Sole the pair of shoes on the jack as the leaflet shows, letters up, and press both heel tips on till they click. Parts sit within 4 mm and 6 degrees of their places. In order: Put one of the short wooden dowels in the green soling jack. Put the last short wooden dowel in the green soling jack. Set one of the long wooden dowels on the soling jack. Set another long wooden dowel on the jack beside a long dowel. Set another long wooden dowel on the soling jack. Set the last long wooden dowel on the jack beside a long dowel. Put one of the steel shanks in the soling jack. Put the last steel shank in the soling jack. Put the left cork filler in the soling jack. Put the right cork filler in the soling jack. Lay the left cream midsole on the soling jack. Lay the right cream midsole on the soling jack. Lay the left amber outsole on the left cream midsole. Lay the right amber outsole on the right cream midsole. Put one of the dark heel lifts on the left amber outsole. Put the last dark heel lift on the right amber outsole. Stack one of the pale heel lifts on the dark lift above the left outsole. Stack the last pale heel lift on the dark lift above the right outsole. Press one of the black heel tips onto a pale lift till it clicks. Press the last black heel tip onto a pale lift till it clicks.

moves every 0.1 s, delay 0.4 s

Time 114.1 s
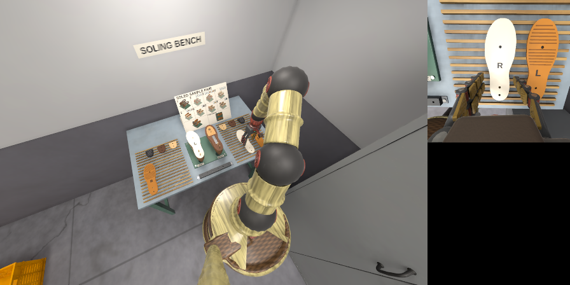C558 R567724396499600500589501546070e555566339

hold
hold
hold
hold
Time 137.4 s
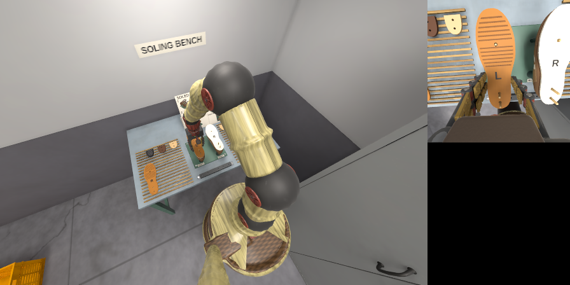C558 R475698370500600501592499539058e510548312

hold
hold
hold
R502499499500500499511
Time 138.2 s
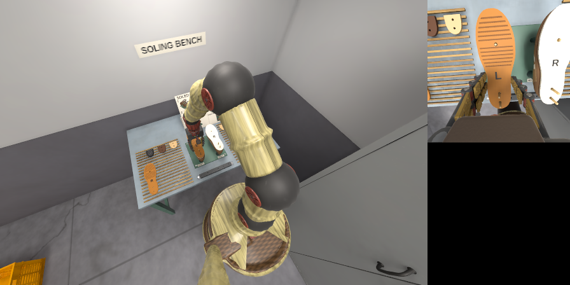C558 R475698370500600501592499539058e510548312

hold
hold
hold
R501491499
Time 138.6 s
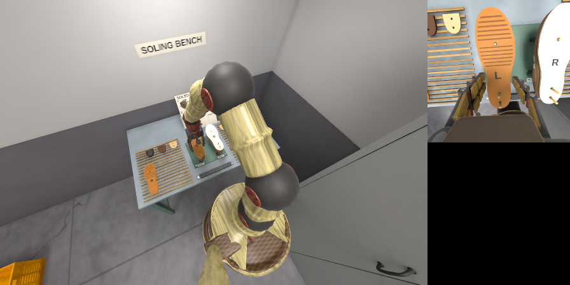C558 R475698370501600501592499539069e510548312

R500483498
R494476495
R486476489
R474484482500499500500
R465496476
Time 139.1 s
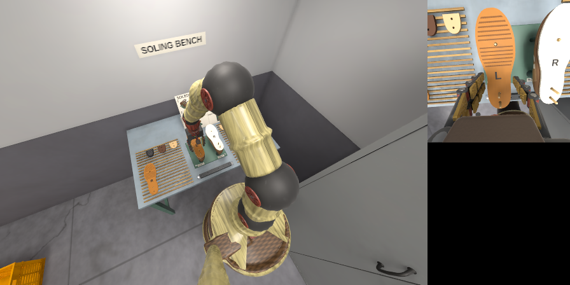C558 R475697370501600501592499539069e510547312

R460508473500498500500
R459513473499498501500
R460516472
R461517472500499501500
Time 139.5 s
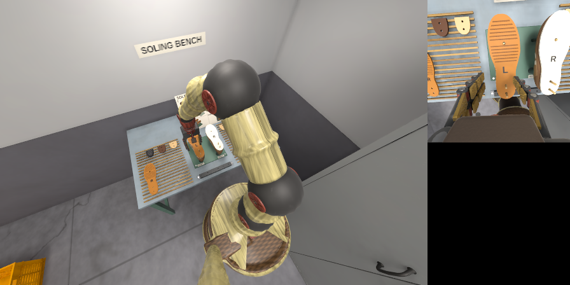C558 R469689366501600502592498539069e510544306

R461517472500498501500
R460517472
R460517473
R460517473500499502500
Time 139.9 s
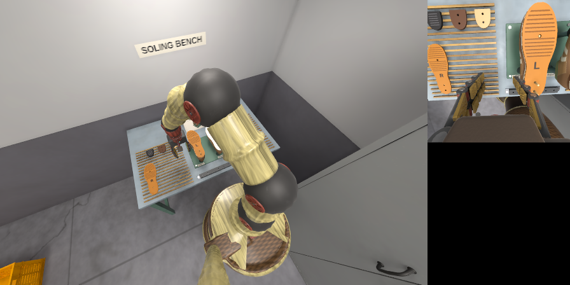C558 R452694355501600501591498541069e501547304

R460517473500498502500
R460517472
R461517472499498501500
R461518473
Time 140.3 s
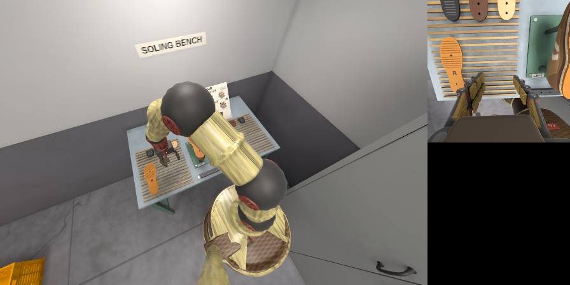C558 R435702343502600502590498543069e489552302

R462522475499498501500
R465526477
R473529481500499502500
R482529487
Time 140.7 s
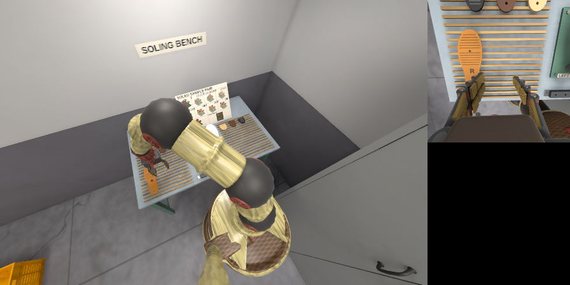C558 R418709332501600502589498545069e477560299

R492524493
R497516497
R500507499
hold
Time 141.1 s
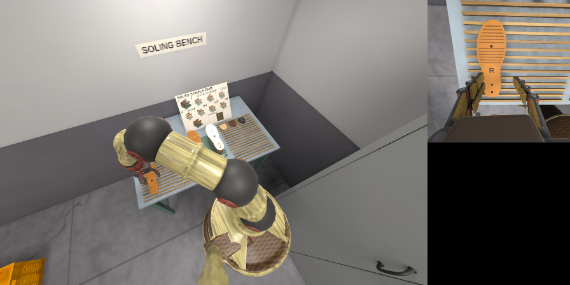C558 R403720323501600501588498547069e466570296

R501498500
hold
hold
R500502500
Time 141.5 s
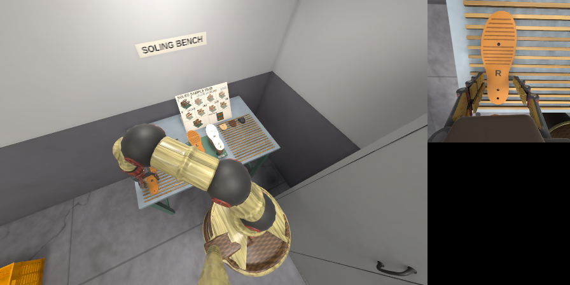C558 R401728320500600501588499547069e461576296

R500506499
R500508499
R499506499
R500503499
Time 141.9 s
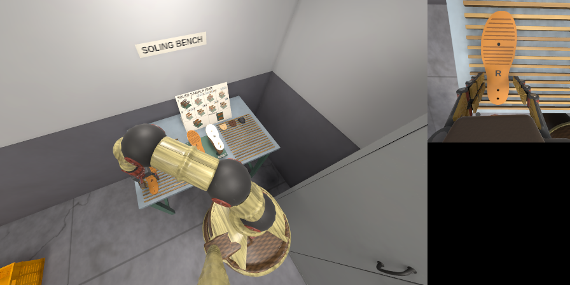C558 R400728321500600501588500547069e461576296

hold
hold
R502499500500500500483
hold
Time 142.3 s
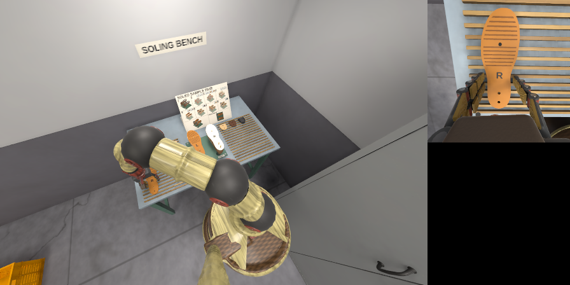C558 R400732320500600501588500547069e460579297

hold
hold
hold
hold
hold
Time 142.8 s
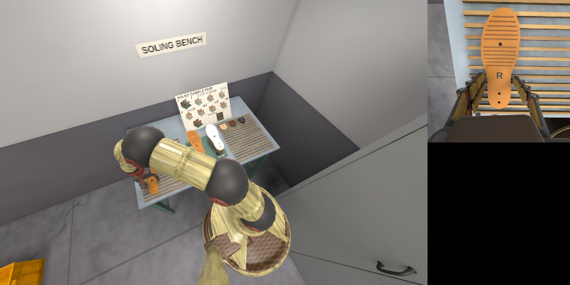C558 R400732321499600501588500547069e459579297

hold
R502498499
R502492499
R502483500
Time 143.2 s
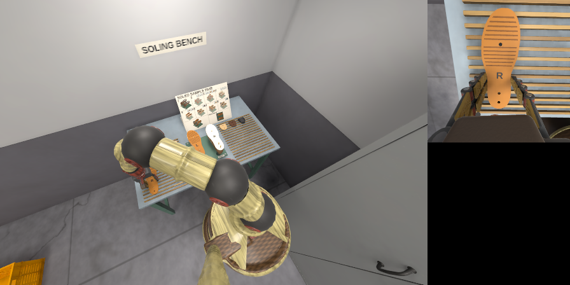C558 R400732321499600501588500547058e459579297

R506470503
R513462507
R524460513
R533464519
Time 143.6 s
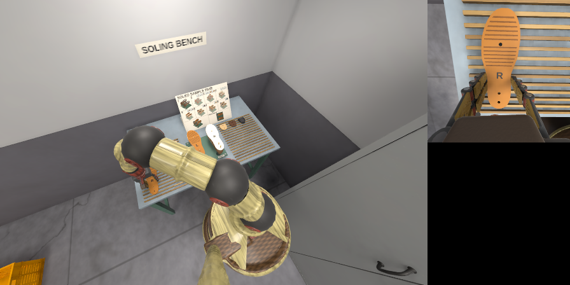C558 R400731320500600501588500547057e460578296

R540470523
R543475525
R544479526
R545480526
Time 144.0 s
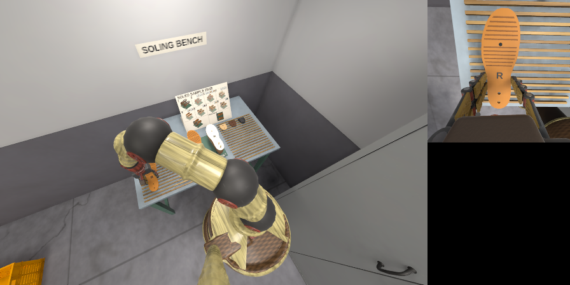C558 R405718323499600501588500547057e468568296

R545480526
R546480526
R546480526
R546481526500500500500
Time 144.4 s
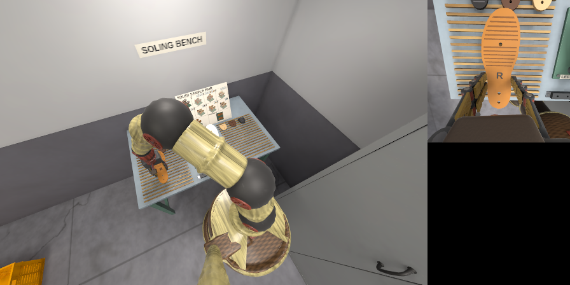C558 R421707333499600501588501547057e481557299

R545481526
R545481527
R545480527
R546480526
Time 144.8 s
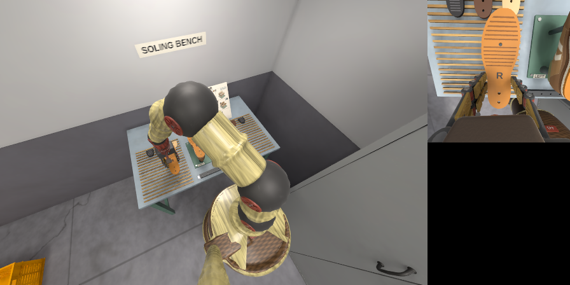C558 R440700344499600501588501547057e494550302

R546480526
R545480526
R545480527
R545481527
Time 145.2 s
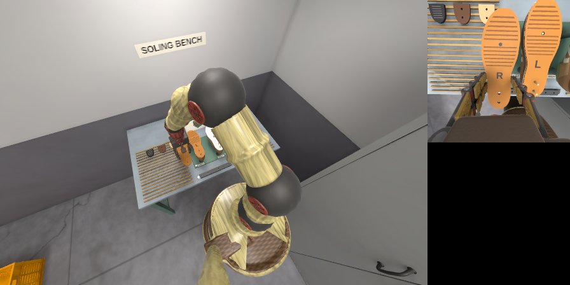C558 R458692355498600500588501547057e506545303

R546482527
R546484527
R546491527
R543502525
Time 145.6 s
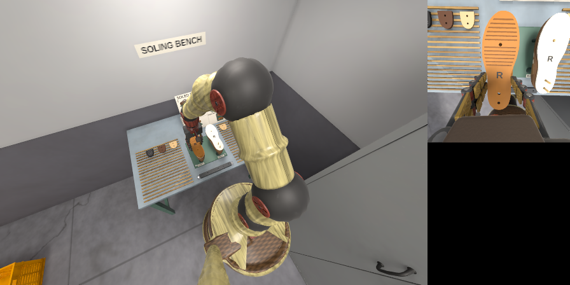C558 R476685366498600501588501547057e516541303

R533516519
R522526512
R511526506
R504518502
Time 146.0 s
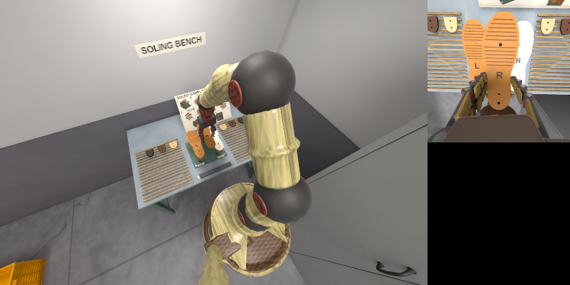C558 R495679377499600501588501547057e524539305

R502508500
hold
hold
hold
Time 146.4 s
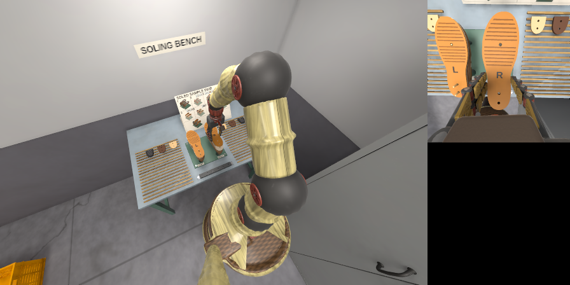C558 R504688383499600500588501547057e525543313

R500499500
hold
hold
hold
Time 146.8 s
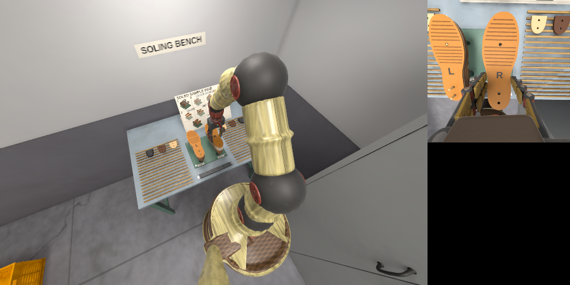C558 R505690383500600501588500547057e525544314

hold
hold
R500498499
hold
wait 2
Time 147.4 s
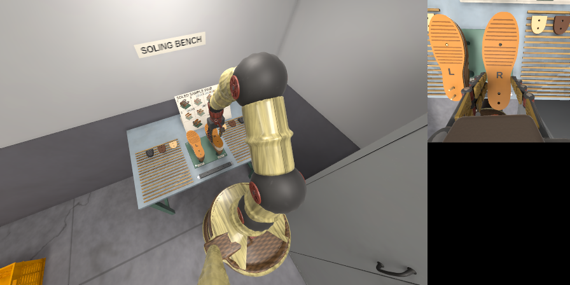C558 R505691383500600501588500547057e525544314

R504500498504500503500
R506501498508500505500
R505503497
R502505498
R500510500500499500500
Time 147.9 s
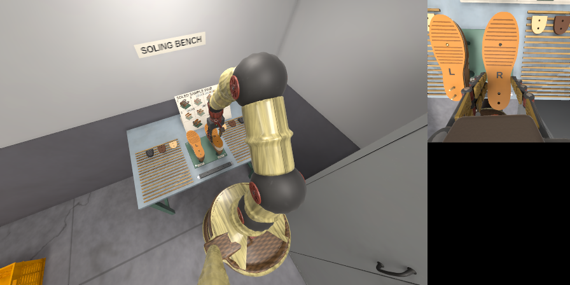C558 R505691383499600501588500547057e525544314

R500512501
R501511500
R501507498
R501502498
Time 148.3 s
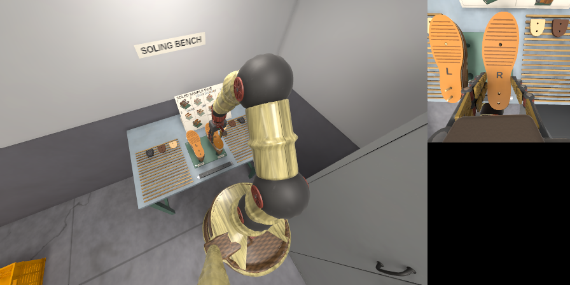C558 R506693383495600508588501547057e526544312

hold
hold
hold
hold
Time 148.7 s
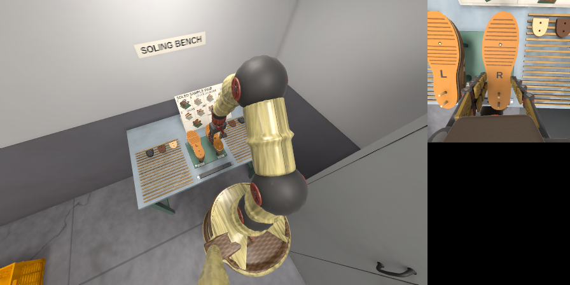C558 R506698383495600508588501548057e526546315

R501500499500500500518
hold
hold
hold
hold
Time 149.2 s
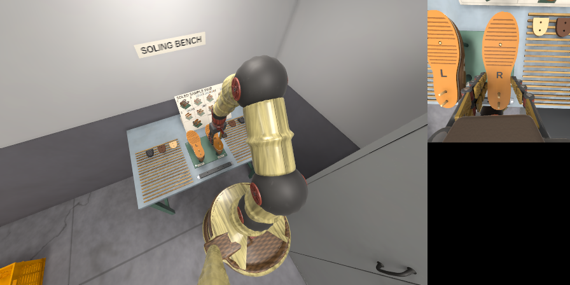C558 R506698383495600508588501548057e526546315

hold
R500496499
R500490500
R497482500
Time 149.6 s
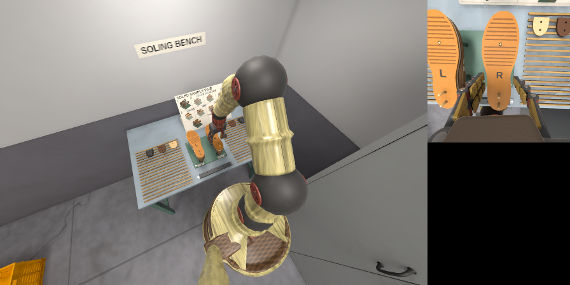C558 R506698383495600508588501548072e526546315

R486476499
R475475499500501500500
R472481500500506500500
R475491500499511500500
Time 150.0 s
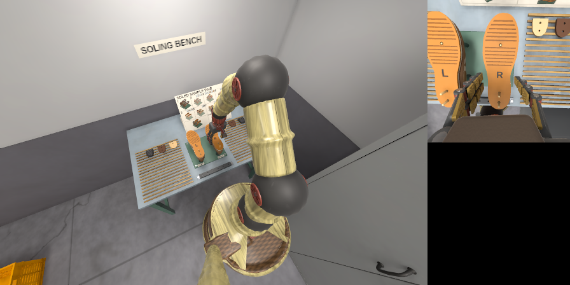C558 R506696383495600508588501548075e526546314

R478498500499515501500
R480499500499517501500
R478501499499518501500
R474502500499518501500
